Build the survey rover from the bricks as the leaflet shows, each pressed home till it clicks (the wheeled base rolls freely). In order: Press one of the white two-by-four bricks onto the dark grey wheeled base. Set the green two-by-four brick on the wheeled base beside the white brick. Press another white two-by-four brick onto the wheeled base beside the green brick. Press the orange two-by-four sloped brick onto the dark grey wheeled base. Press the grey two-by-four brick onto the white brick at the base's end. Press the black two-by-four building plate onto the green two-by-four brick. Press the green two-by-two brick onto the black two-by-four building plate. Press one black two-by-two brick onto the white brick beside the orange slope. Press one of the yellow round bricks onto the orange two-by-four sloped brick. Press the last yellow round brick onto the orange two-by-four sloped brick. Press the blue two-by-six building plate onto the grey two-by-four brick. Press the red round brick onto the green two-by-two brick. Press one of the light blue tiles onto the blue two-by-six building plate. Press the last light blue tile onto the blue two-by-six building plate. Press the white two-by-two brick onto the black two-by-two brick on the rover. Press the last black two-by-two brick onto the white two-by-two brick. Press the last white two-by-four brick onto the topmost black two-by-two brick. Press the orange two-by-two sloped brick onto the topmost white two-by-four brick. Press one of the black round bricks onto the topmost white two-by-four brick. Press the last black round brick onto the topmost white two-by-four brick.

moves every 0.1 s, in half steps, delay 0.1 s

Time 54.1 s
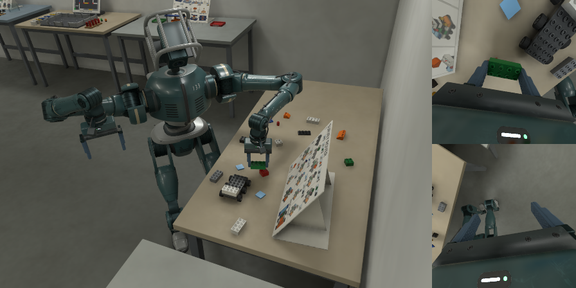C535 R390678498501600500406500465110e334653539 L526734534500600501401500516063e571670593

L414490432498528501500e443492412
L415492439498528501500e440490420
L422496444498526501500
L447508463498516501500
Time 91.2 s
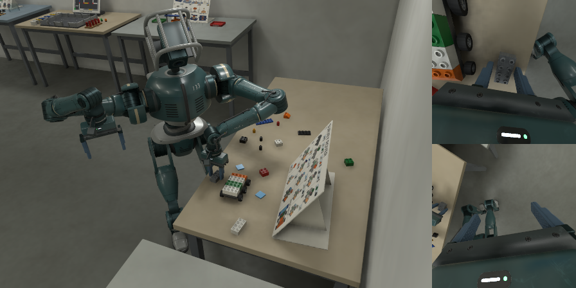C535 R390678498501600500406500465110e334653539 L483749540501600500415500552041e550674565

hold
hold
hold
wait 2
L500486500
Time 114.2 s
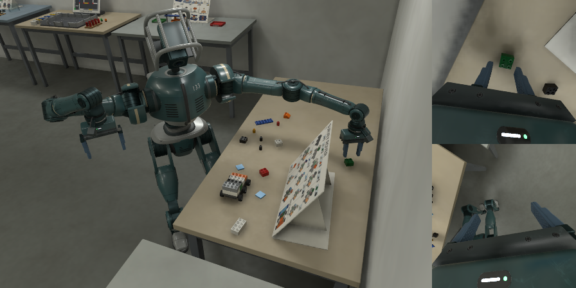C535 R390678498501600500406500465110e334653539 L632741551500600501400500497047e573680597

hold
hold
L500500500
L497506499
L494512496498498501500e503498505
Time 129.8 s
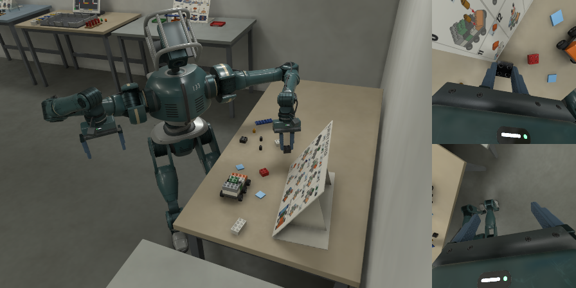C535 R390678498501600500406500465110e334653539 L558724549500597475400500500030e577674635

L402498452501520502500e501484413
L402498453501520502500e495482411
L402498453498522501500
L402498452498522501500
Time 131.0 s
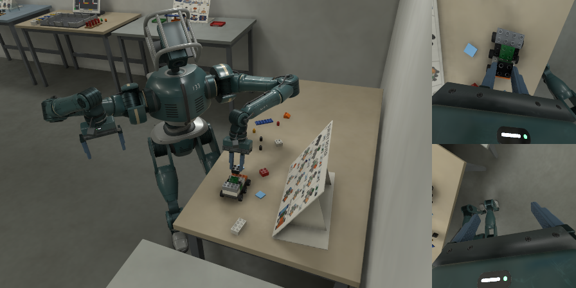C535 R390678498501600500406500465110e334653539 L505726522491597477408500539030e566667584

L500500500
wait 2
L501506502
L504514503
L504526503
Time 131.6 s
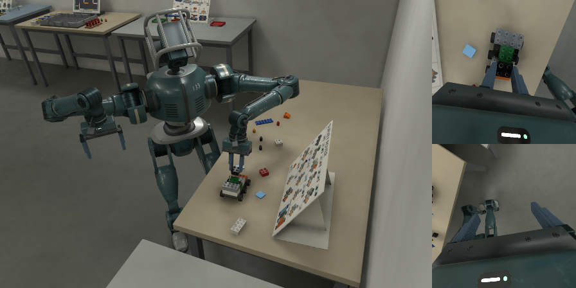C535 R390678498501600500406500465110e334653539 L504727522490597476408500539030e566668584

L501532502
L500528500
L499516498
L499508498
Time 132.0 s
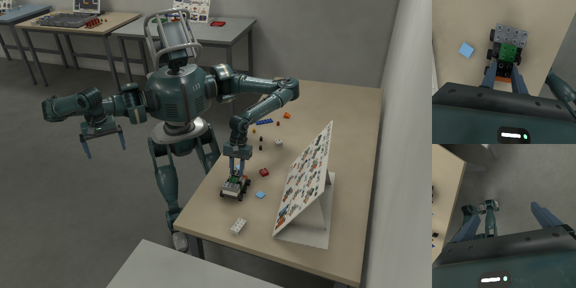C535 R390678498501600500406500465110e334653539 L504733522490597477408500539030e566671584

L500506500
L500504500
L500504500
L500504500
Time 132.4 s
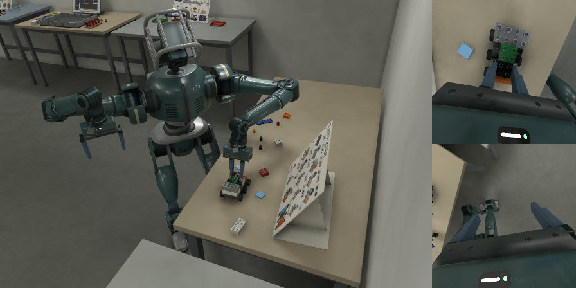C535 R390678498501600500406500465110e334653539 L504734522490597476408500539030e566672583

L500506500
hold
hold
L500508500502500499500
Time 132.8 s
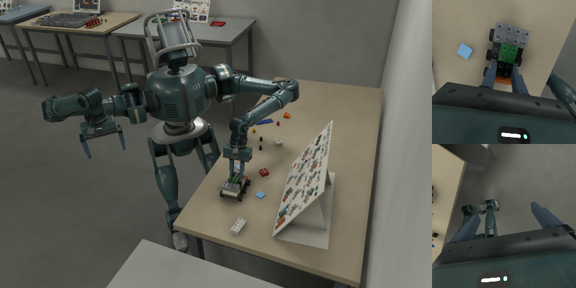C535 R390678498501600500406500465110e334653539 L504735522490597476408500539030e566672583

L500514500
L500522500503500501500
L501526502504500500500
L501522502
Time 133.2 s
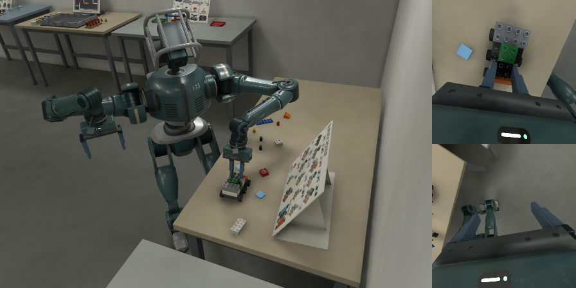C535 R390678498501600500406500465110e334653539 L504735521490597476408501539030e566672583

hold
L502516504
L503510505502500499500
L502506504
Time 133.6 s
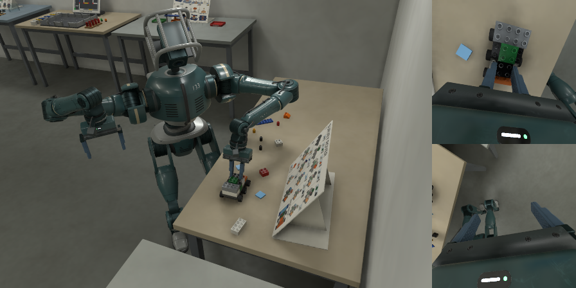C535 R390678498501600500406500465110e334653539 L504736521490597476408500539030e566673583

L501504502
L500502500
hold
hold
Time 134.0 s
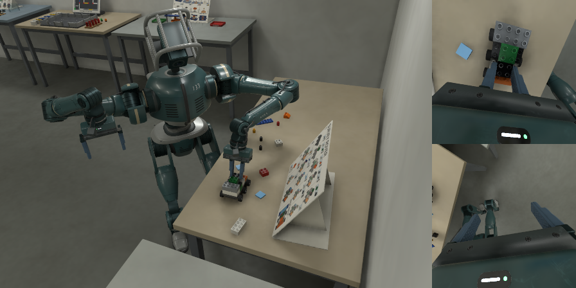C535 R390678498501600500406500465110e334653539 L504736522490597476408500539030e566673583

hold
L501502502502500499512
hold
hold
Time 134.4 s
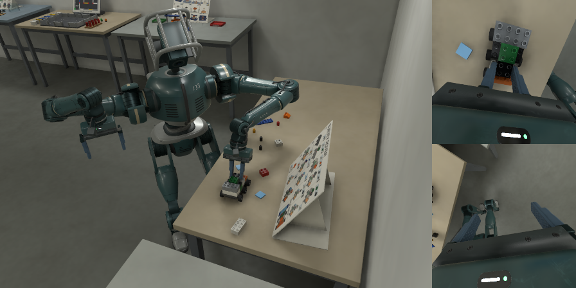C535 R390678498501600500406500465110e334653539 L504736522490597477408500539037e566673583

hold
hold
L499488498
L502470499
L505442502e502470508
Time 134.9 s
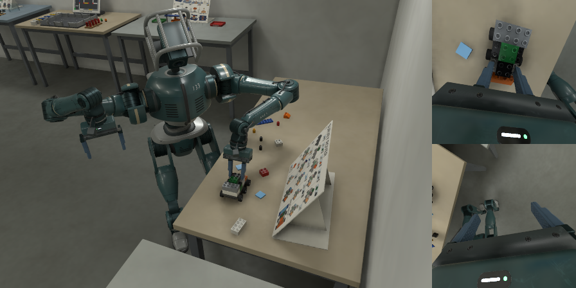C535 R390678498501600500406500465110e334653539 L504735522490597477408500539042e566672583

L513424509e508460521
L542444527504502498500
L572482548505504497488
L590508559507506497500
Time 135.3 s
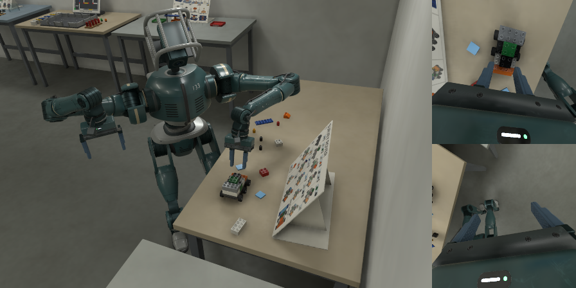C535 R390678498501600500406501465110e334653539 L508723524491597478408500540042e568666588

L594516562507506497500
L591520561507506497500
L591520561507506497500
L591520561507506497500
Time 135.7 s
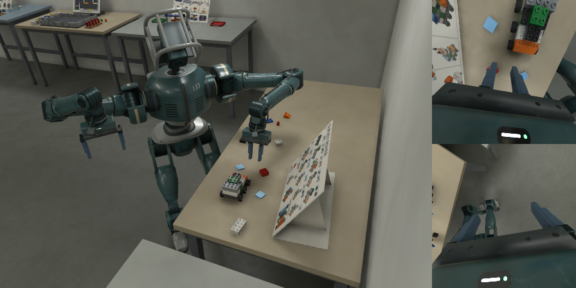C535 R390678498501600500406501465110e334653539 L527725537492598483410500544030e576670608

L591520561509506496500
L593520560509506496500
L593520560506504495500
L593520560506504495500
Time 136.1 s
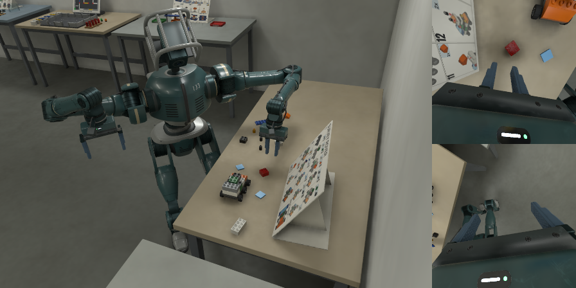C535 R390678498501600500406501465110e334653539 L547729550493599489412499548030e578674626

L591520561506506495500
L591518561507506497500
L593518560507506497500
L593518560506506495500
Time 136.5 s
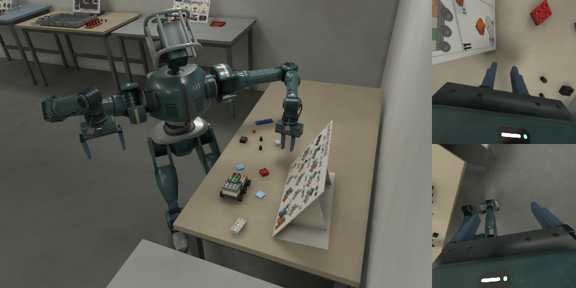C535 R390678498501600500406501465110e334653539 L566733563495600493414500551030e576676641

L593520560508506494500
L589522557506504495500
L580524552506504495500
L556526538505504496500e494506516
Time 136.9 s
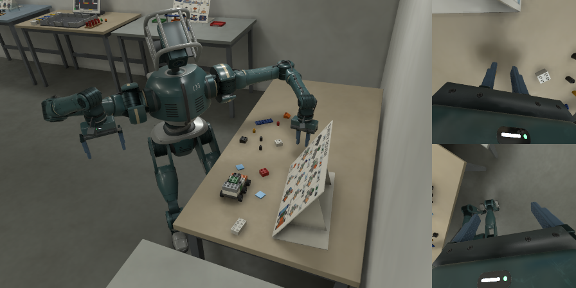C535 R390678498501600500406500465110e334653539 L585738575498600498416499555030e573677650

L529526519e495506504
L511516508e498504501
L504506503e499500498
Le499500498
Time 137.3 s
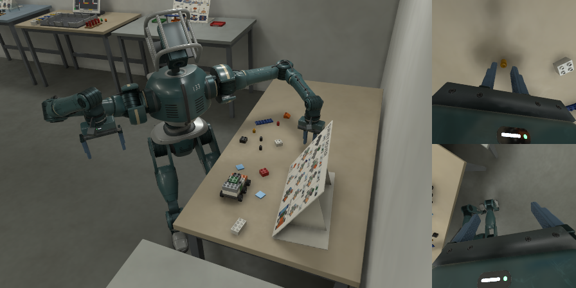C535 R390678498501600500406500465110e334654539 L593742581499600500417499556030e572678652

L499500498
hold
hold
hold
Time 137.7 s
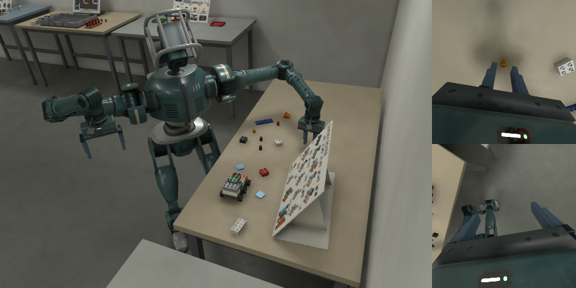C535 R390678498501600500406500465110e334654539 L593742581500600500417500556030e572678652

L500514500
L500528500
L501532502
L500526500
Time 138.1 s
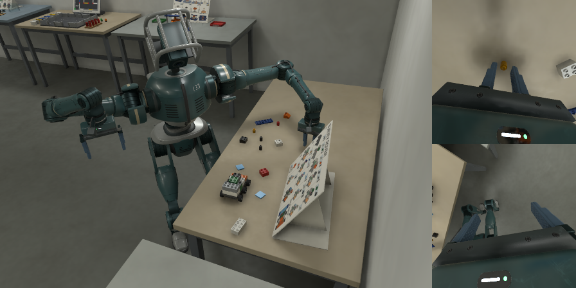C535 R390678498501600500406500465110e334654539 L593746581500600500417500556030e573678652

L500516500
hold
hold
L500500500500500500470
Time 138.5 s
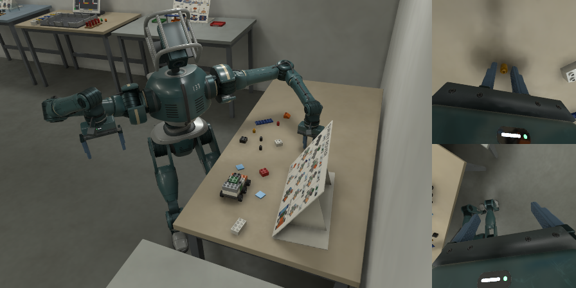C535 R390678498501600500406500465110e334654539 L593749581500600500417500556030e573678651

hold
hold
hold
hold
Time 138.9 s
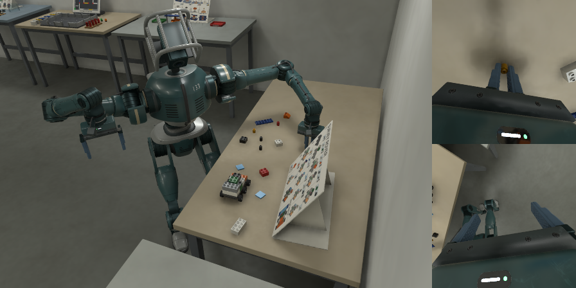C535 R390678498501600500406500465110e334654539 L593749581500600500417500556015e573678651

hold
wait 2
L500486500
L498468496
L485446487500502500500
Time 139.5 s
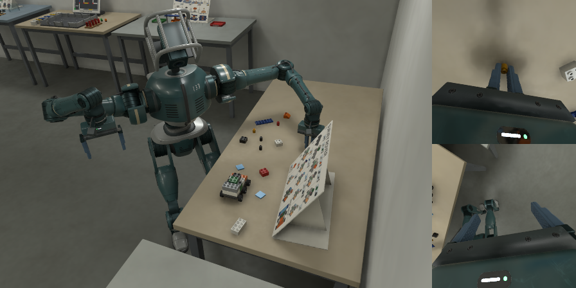C535 R390678498501600500406500465110e334654539 L593748581500600500417500556014e573678651

L466436476500504500500
L441450460500508500500
L421472445500510500500
L411486438500510500500
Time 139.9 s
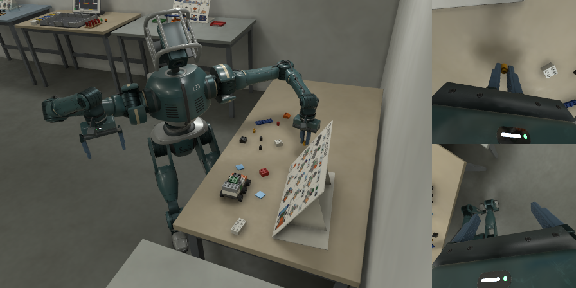C535 R390678498501600500406500465110e334654539 L584736574500600500420500560014e573678650

L408488437501510502500
L409488439501510502500
L408488437500510500500
Re500500500 L408488437500512500500e508490419
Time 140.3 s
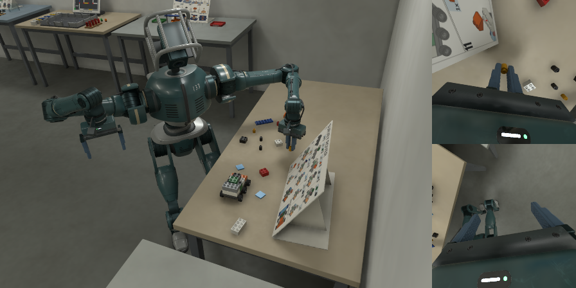C535 R390678498501600500406500465110e334654539 L565734561500600501424500565014e577677637

L409488439501512502500e504490412
L411488438500510500500e497490406
L411490438500510500500e491492402
L411488438498510501500e486492405
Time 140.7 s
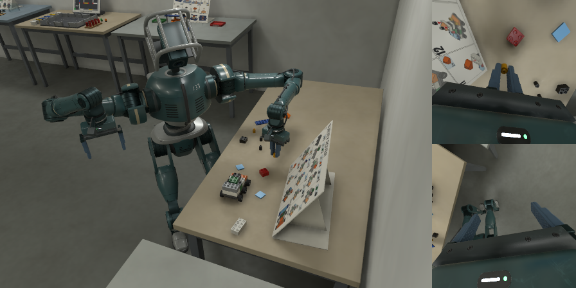C535 R390678498501600500406500465110e334653539 L548731550501600501429500570014e577676618

L411488438499510503500e476490403
L410488437498510501500
L411488438500510500500
L413488439500510500500
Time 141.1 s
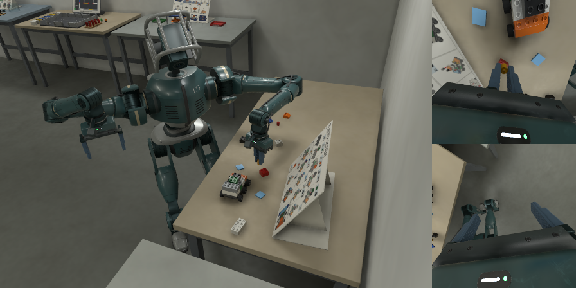C535 R390678498501600500406501465110e334655539 L527729535501600501435500576014e573674597

L421496447500510500500
L445508464
L471518481498504501500
L490514494
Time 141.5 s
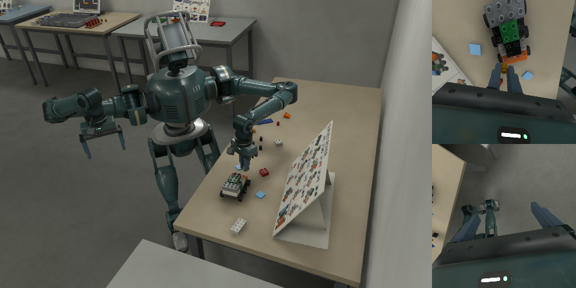C535 R390678498501600500406500465110e335654539 L513729525501600501439500580014e564673580

L499506498
hold
L500500500
Re496492502 L500502500e500492500
L500510500
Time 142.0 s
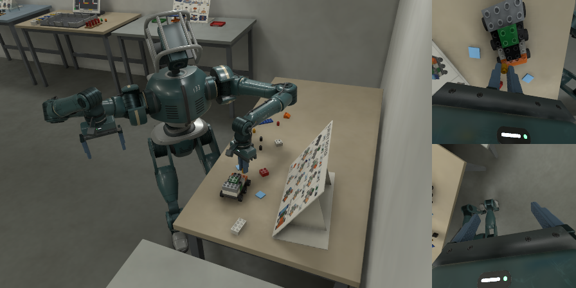C535 R390678498501600500406500465110e335654539 L512730525500600501440500580014e563674579

L501518502
L501522502
L500516500
L500512500
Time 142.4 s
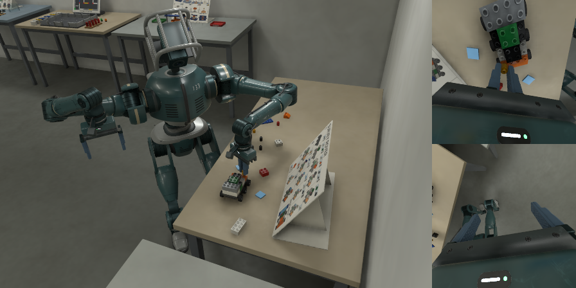C535 R390678498501600500406500465110e334653539 L512733525500600501440500580014e564674579

L500508500
L500504500
L500504500
L500504500
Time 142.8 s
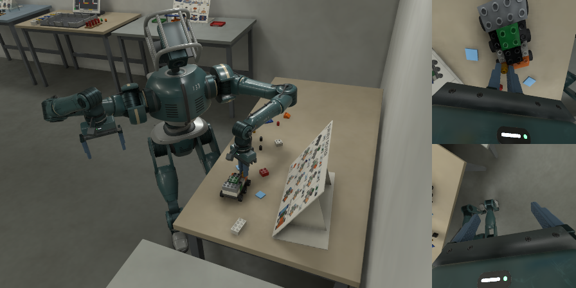C535 R390678498501600500406500465110e334653539 L512735525500600501440500580014e564675579

L500506500
hold
hold
L501504502
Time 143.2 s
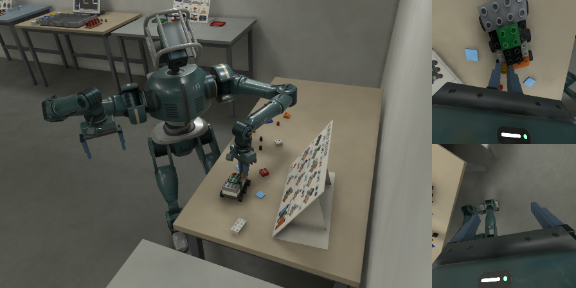C535 R390678498501600500406500465110e334653539 L512735525500600500440500580014e564675579

L501500502
L501498502
L500494500
hold
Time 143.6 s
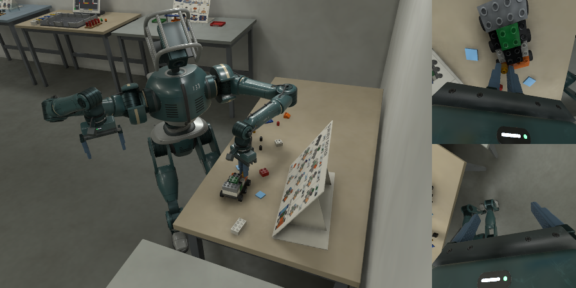C535 R390678498501600500406500465110e334653539 L512735525500600501440500580014e564675579

hold
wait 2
L498502501
L498504501
L498506501
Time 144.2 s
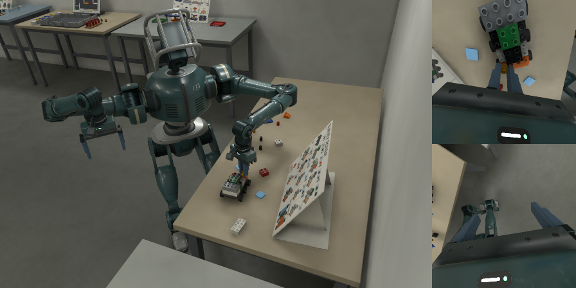C535 R390678498501600500406500465110e334653539 L512735525500600501440500580014e564675579

L500506500
hold
L501504502
hold
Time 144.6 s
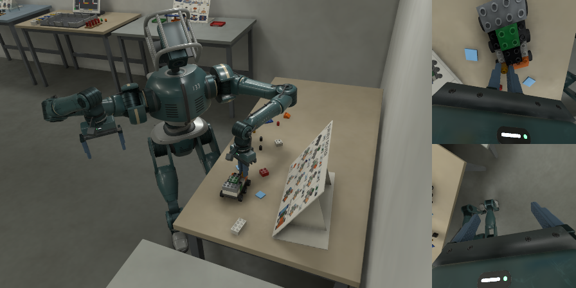C535 R390678498501600500406500465110e334653539 L512735525500600500440500580014e564676579

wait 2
L500502500
L500500500
L500496500
L500494500
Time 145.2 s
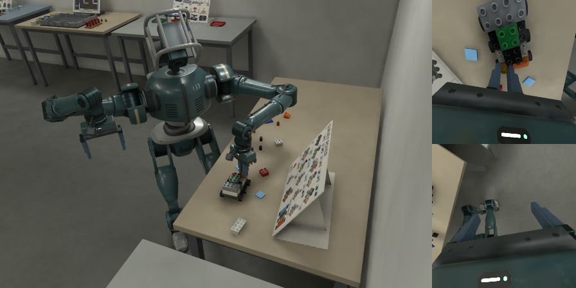C535 R390678498501600500406500465110e334653539 L512735525501600501440500580014e564676579

hold
hold
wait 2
L502500499
L503502501
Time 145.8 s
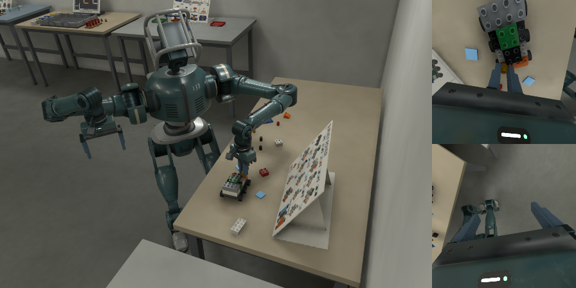C535 R390678498501600500406500465110e334653539 L512734525500600501440500580014e564675579

L501504502
L500506500
L500506500
hold
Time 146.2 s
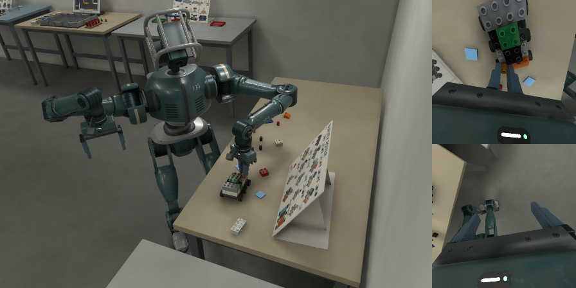C535 R390678498501600500406500465110e334653539 L512735525500600501440500580014e564676579

hold
hold
hold
L500506500
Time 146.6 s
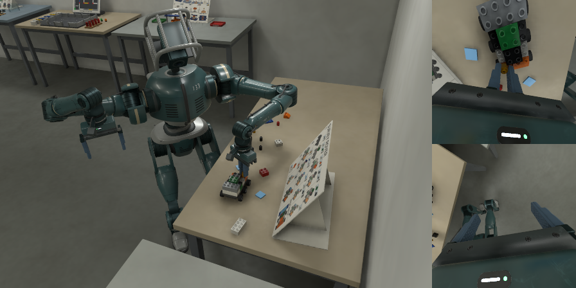C535 R390678498501600500406500465110e334653539 L512735525501600500440500580014e564676579

L500512500499500503500
L500516500
L500516500
hold
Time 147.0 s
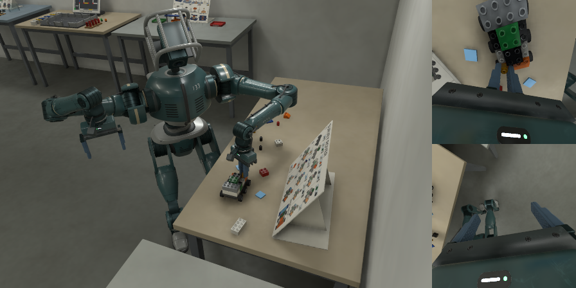C535 R390678498501600500406500465110e334653539 L512736525499600500440500580014e564676580

hold
L501512502
L501506502
L501504502502500499500
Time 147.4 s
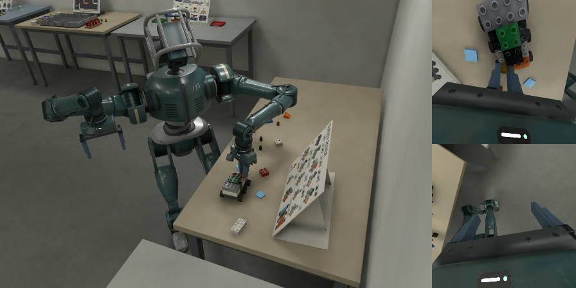C535 R390678498501600500406500465110e334653539 L512736525499600500440500580014e564676580

L501502502
hold
hold
L500502500500500500512
